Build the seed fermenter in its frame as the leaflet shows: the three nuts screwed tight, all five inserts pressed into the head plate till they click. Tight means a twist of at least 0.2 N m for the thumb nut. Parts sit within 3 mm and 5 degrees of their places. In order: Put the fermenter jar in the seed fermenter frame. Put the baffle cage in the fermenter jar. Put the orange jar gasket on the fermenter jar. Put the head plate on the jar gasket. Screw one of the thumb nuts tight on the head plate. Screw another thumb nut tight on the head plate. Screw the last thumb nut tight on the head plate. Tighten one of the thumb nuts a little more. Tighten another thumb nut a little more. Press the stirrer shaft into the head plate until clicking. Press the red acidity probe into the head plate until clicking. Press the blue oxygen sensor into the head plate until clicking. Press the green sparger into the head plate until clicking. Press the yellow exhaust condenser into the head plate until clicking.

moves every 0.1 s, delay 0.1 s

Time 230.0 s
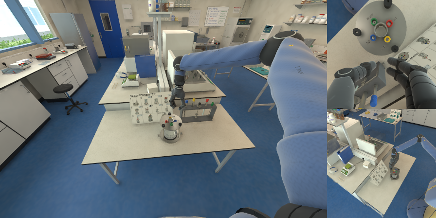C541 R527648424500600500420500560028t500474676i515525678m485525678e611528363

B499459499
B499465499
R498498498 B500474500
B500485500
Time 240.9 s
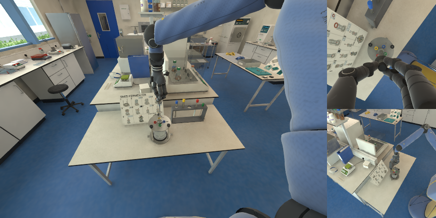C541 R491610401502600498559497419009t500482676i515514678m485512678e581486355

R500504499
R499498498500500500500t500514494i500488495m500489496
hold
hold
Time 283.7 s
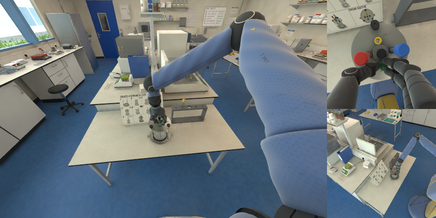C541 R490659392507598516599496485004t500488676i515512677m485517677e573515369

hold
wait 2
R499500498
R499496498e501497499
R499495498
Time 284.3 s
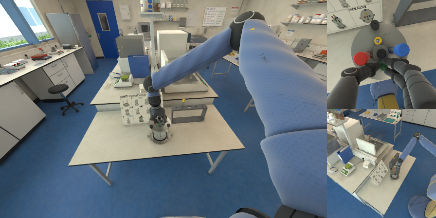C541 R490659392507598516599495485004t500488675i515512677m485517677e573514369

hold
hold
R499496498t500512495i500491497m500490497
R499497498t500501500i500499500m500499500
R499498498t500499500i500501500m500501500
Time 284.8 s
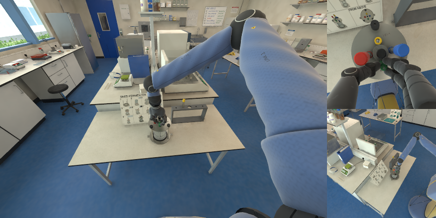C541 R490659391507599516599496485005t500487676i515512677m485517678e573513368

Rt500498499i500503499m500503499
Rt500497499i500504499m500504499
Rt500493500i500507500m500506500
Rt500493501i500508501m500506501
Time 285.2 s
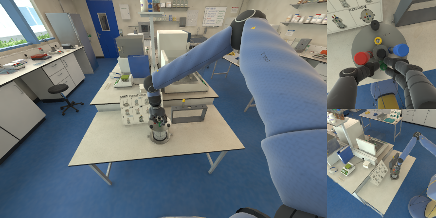C541 R490659391507599516599496485014t500482676i515517677m485522677e573513368

Ri500507501m500502501
R499497499t500495500i500506500m500502500
R499484499t500496500i500503500m500499500
R500468500
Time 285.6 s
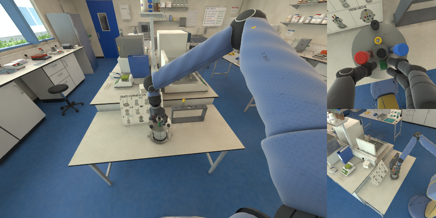C541 R490656391507599516599496485027t500475676i515524678m485525678e574512368

R504457502501499500500
R510457506502498500500
R523465516505494499500e526477485
R538476527509490499500m500501500e538483484
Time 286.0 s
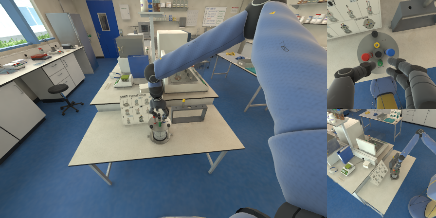C541 R495640395506598520599496489027t500474676i515525678m485524678e582501363

R547485533511488500500e551492483
R551489536512487501500e560500481
R552490536512487501500e564506479
R552489536512487502500e568511476
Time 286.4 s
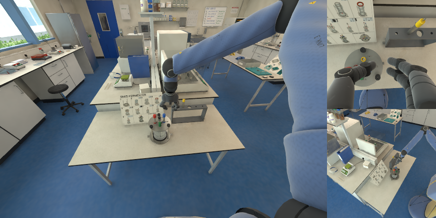C541 R516635411500593536600498507028t500474676i515525678m485525678e605499354

R552490536512487502500e571516472
R552490536513487503500e573522468
R550491535512487504500e571527465
R546493534511488504500e565531466
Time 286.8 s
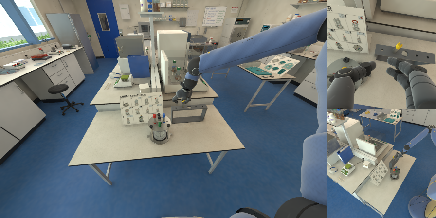C541 R537631427488586549597499525028t500474676i515525678m485525678e633506342

R534500530509490503500e552542476
R520508526507493503500e538550488
R507515522e521545499
R500518519502499501500e507534506
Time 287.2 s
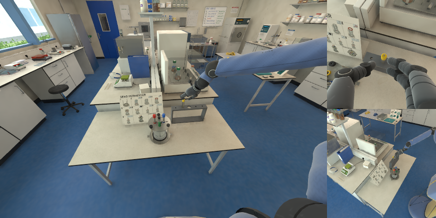C541 R546634439479581555594500535028t500474676i515525678m485525678e647522336

R494520516e496522511
R493520514e492515512
R493519513e491513512
R495517511e493513510
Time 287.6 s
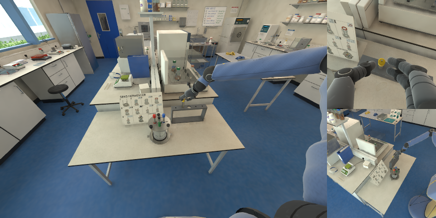C541 R545643445479581555594500535028t500474676i515525678m485525678e645529341

R497510506e496509506
Re499504502
hold
hold
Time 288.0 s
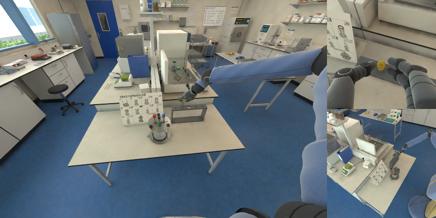C541 R544646447479580556594500535028t500474676i515525678m485525678e643530342

hold
hold
R498499500
hold
hold
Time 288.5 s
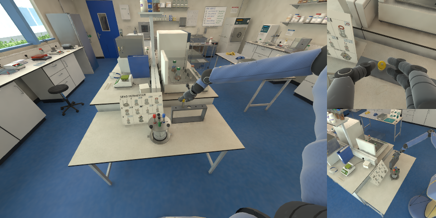C541 R544646447479580556594500535028t500474676i515525678m485525678e643530343

hold
Rt500505500i500496500m500495500
hold
Rt500505500i500496500m500495500
Rt500505500i500496500m500495500
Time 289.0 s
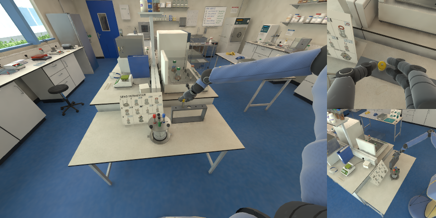C541 R544646447479580556594500535020t500478676i515521678m485521678e643530343

Rt500505500i500496500m500495500
Rt500499500i500496500m500499500
Rt500499500i500496501
Rt500503499i500501500m500498499
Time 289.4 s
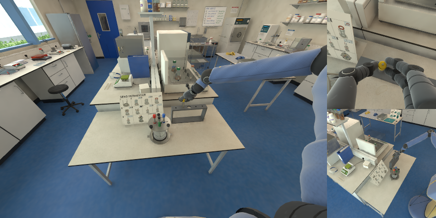C541 R544646447479580556594500535016t500480677i515518678m485519678e643530343

Rt500508498i500499499m500496499
Rt500510497i500497498m500493498
Rt500510497i500494498m500492498
R499499498m500491497
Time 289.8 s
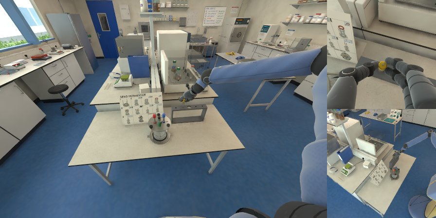C541 R544646447479580556594500535013t500482676i515518678m485519678e643530343

Rt500508497
R499500499i500494498
hold
hold
hold
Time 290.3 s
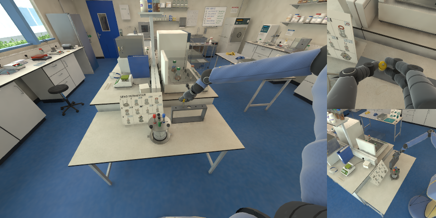C541 R544646447479580556594500535013t500483677i515517678m485519678e643530343

R499482498
R496465496
R485455489e498479495
R471457479e491477500
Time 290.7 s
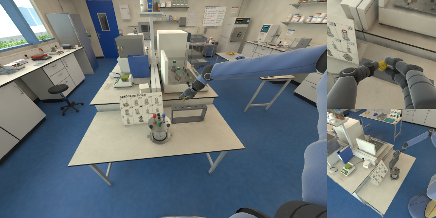C541 R542636445479580556594500535013t500483677i515517678m485518678e643525340

R456463470499499499500e481476507
R446471463e473476513
R442476460498500499500e467476516
R442475460498500499500e463475516
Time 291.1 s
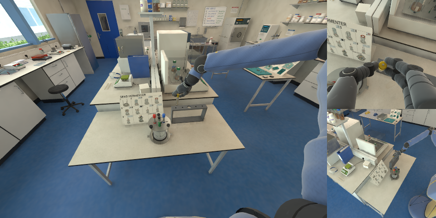C541 R523623432479581555593500536013t500483677i515517678m485518678e633514345

R443475459498500499500e460474515
R443476459498500499500e457474515
R445481461498500499500e455477515
R449490464e456483515
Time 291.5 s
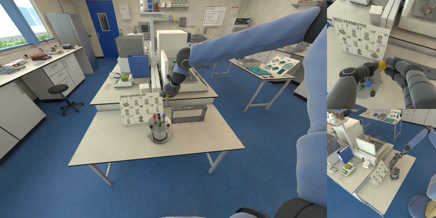C541 R500614416480582553593500536013t500483677i515517678m485518678e615503351

R463511474498500500500e467499515
R479531485e479516517
R492544494e490528517
R498545497e495530515
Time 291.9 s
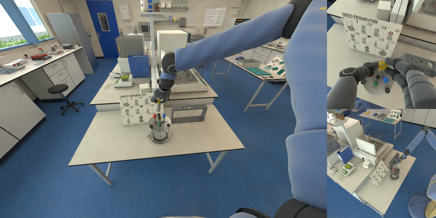C541 R490625409480583552593500536013t500483677i515517678m485518678e604506358

R500539498e498528512
R499529498
R499515498
R499505498
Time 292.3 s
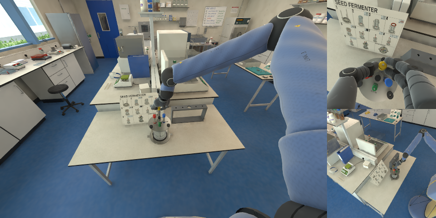C541 R490638408480583551593500536013t500483677i515517678m485518678e602514361

R499498498
hold
R499498499
hold
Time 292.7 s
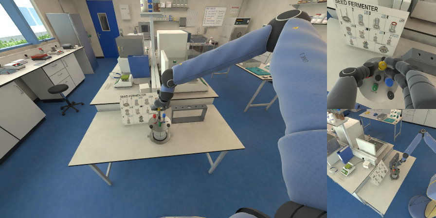C541 R490638408480583552593501536013t500483677i515517678m485518678e602514362

R498499499501500499500
R497500499503500498500
R496502499503500498500
R497503499502500498500
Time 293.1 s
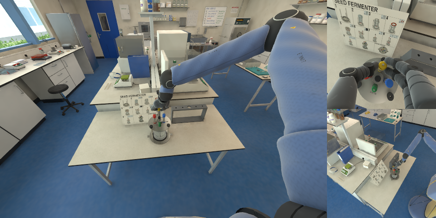C541 R489639408481582553593498536013t500483677i515517678m485518678e600514362

R498503499
R499503499
R499503499
R499503499
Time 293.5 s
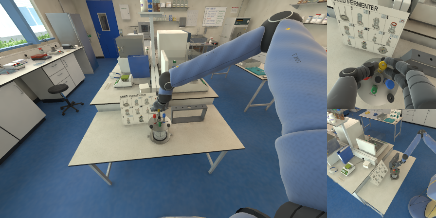C541 R489641409482582554593497536013t500483677i515517678m485518678e598515363

R499502498
hold
hold
hold
R499499498501500500500t500510496i500492497m500490497
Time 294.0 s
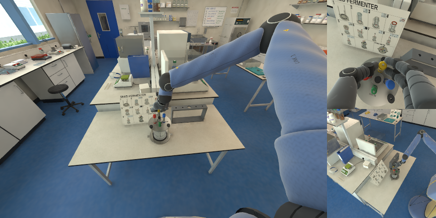C541 R489642409482582554593497536013t500483677i515517678m485518678e598516364

Rt500518492i500486494m500484494
R499500498t500524488i500481491m500479491
R499500499i500481492
R499502499m500479491
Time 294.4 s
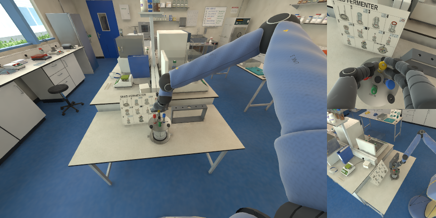C541 R489643409482582555593496536011t500484676i515516677m485518678e598516364

R499504499
R499508498
R499509498
R499507498
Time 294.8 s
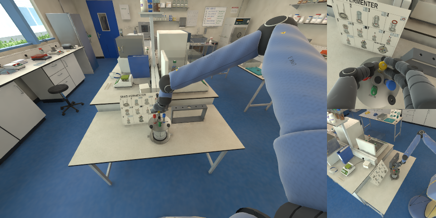C541 R489645409482581555593496536010t500484676i515516677m485518678e598518365

hold
hold
R499500499
R499496499
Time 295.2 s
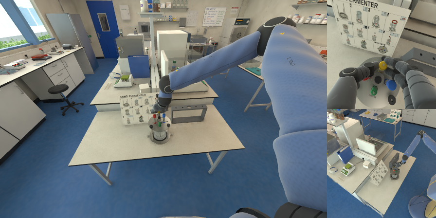C541 R489645409482582555593496536010t500484676i515516677m485518678e597518365

R499495499
Re502499499
Rt500524488i500482493m500479492
hold
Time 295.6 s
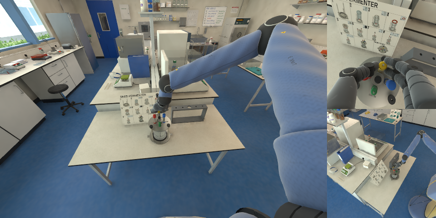C541 R489644408482582555593496536010t500484676i515516677m485518678e597517364

R499496499t500518492i500487495m500484494
R499497499t500506497i500495498m500494498
Rt500499500i500501500m500501500
R499498499t500498500i500502500m500502500
R499499499t500498500i500503500m500503500
Rt500497500i500504500m500504500
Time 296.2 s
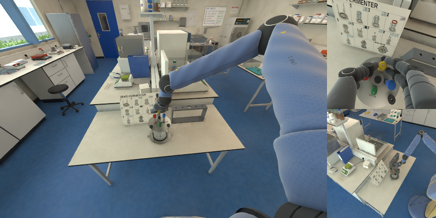C541 R489644409482582555593496536016t500481676i515519678m485521678e597517364

Rt500495500i500505500m500504500
Ri500503500m500502500
Rt500497500i500502500
hold
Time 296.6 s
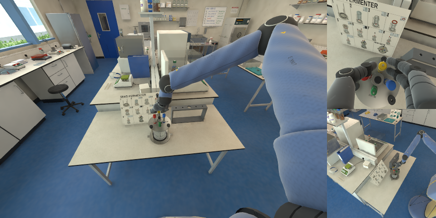C541 R489645409482582555593496536025t500475676i515523678m485524678e598517364

hold
R499499498t500499500
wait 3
R502487491
R504475483
R505467478e510477488
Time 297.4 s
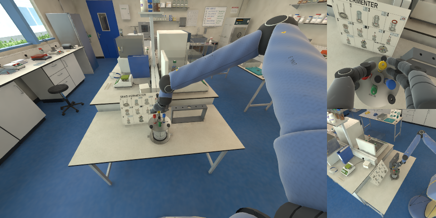C541 R490641406482582555593496536026t500475676i515523678m485524678e599514362

R505465478e509475487
R505458478e511471484
R505452478e513468481
R505451479e513468479
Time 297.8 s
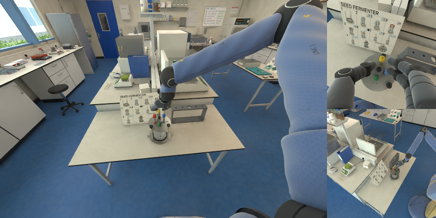C541 R493626398482581555593497536026t500475676i515523678m485524678e603501356

R504454481e513471479
R504464485e511478483
R502474489
R500486494
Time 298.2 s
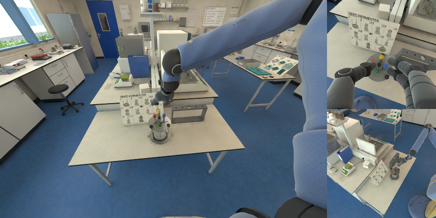C541 R495609391482581555593497536026t500475676i515523678m485524678e606490349

hold
hold
hold
R499498498
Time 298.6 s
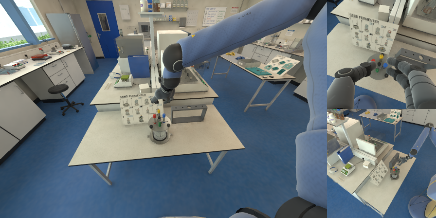C541 R495608390482582555593496536026t500475676i515523678m485524678e606490348

hold
hold
hold
hold
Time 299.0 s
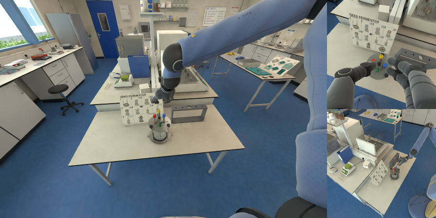C541 R495607390482582555593496536026t500475676i515523678m485524678e606490348

hold
hold
hold
hold
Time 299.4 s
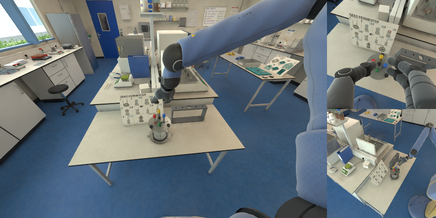C541 R495607390482582555593496536026t500475676i515523678m485524678e606490348

hold
hold
hold
hold
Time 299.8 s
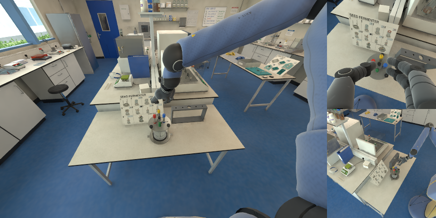C541 R495607390482582555593496536026t500475676i515523678m485524678e606490348

done
